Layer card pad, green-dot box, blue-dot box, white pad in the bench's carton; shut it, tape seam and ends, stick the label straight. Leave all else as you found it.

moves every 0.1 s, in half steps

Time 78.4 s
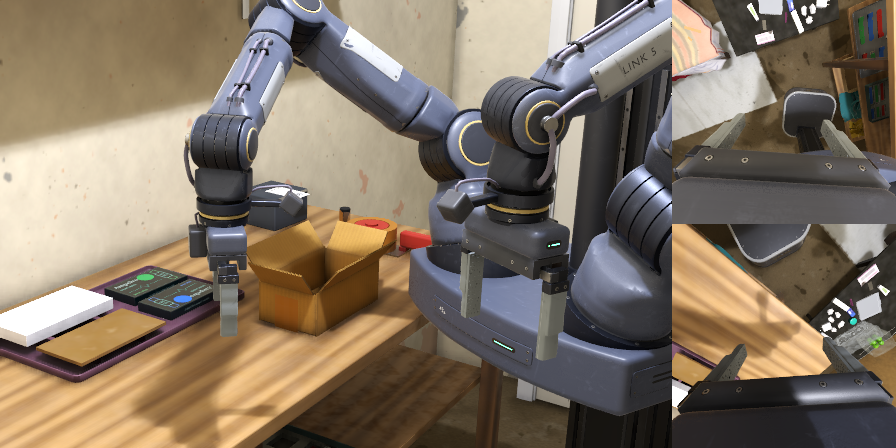C518 R466629545500600499522499402110e481539614 L548606485500600500446500584110e612509509

B537513536
B527509526
hold
hold
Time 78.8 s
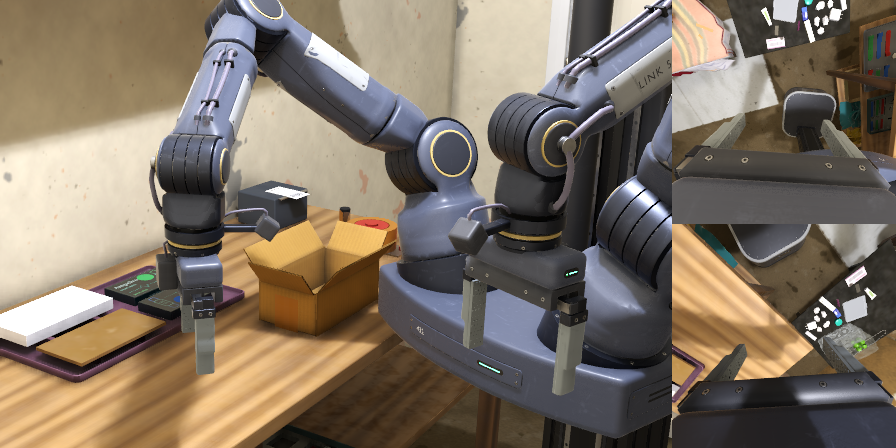C518 R462630524500600500529500404110e472539596 L548607471500600501440500580110e611509502

hold
hold
hold
hold
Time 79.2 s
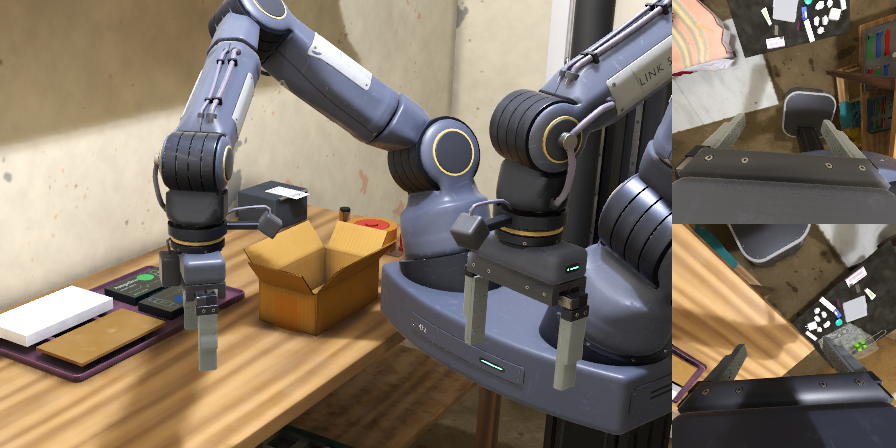C518 R462630525500600500529500404110e472539597 L549606472500600500440500580110e611509502

hold
R500498508500504500500 L503498503
R484500542500526500500
R469502581500550500500
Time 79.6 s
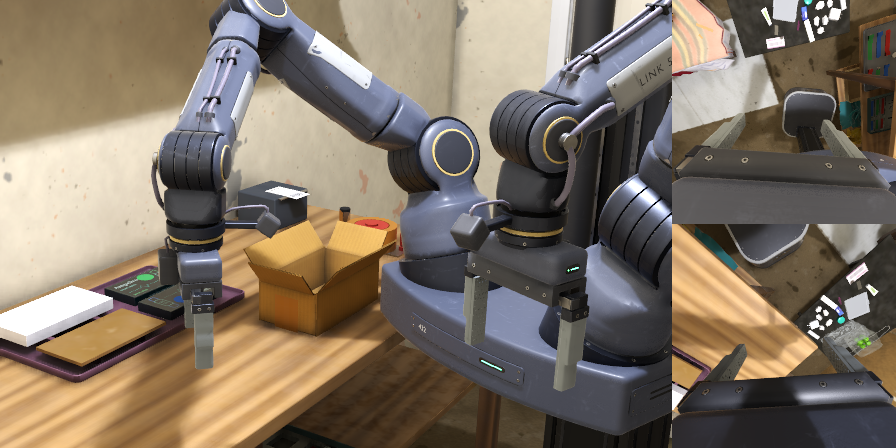C518 R461630529500600500521500402110e472538599 L549606472500600500440500580110e611509502

R464502596500560500500
R463502598500564500500
R461502596500564500500
R463502595500562500500
